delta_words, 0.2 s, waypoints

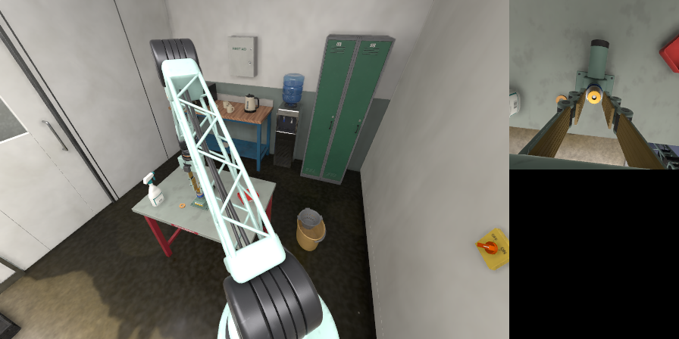R -353 834 874, 0 100 0, 93 0 -36, 39. Camera 981, 0 62 79, 100 0 0

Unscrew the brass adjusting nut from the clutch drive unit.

R right 0 cw 20 open 1
